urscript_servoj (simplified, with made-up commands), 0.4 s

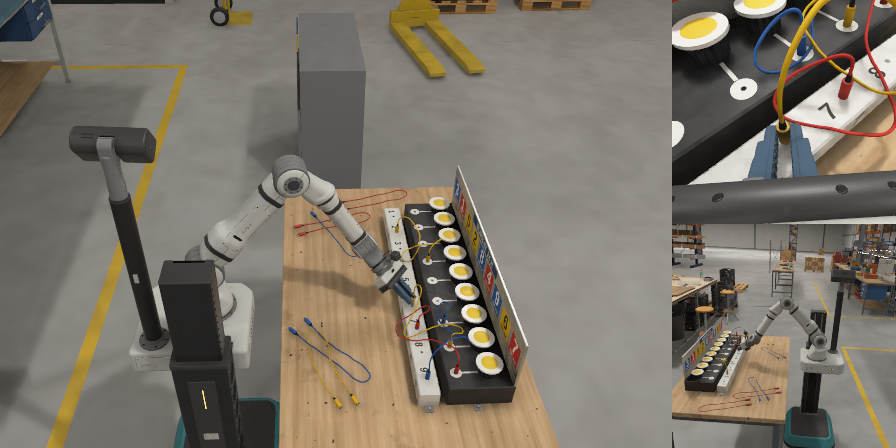R joints 79 37 111 -105 36 140, 51 -635 85, -45 -65 -61, -82 57 0, 12. Torso joints 550. Base. Camera -1344 -327 1480, 79 -4 -62, -4 -100 1
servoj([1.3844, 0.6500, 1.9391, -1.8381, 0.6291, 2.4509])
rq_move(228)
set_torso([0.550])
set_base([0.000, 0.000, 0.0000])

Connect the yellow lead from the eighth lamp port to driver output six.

servoj([1.3839, 0.6935, 1.9331, -1.8844, 0.6392, 2.5079])
rq_move(255)
